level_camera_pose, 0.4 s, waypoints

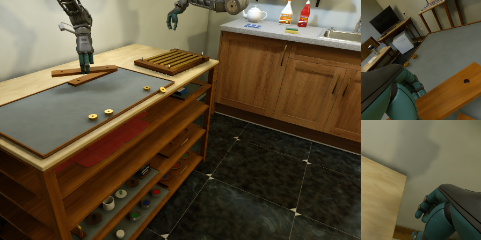R -37 321 1790, 0 100 0, -67 0 74, 26, tips 15 27 124, 24 67 125, 6 67 125, -10 40 66. L -397 383 1073, 0 100 -2, -39 2 92, 46, tips 14 -9 124, 24 -70 126, 6 -70 126, -10 -43 56. Base. Camera 1295, 2 50 87, 100 -5 0
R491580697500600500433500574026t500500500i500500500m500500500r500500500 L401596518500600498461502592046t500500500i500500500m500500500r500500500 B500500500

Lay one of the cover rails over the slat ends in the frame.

Rm500499500r500500499 L427596546499600499499501600032t502476497i498512497m500511496
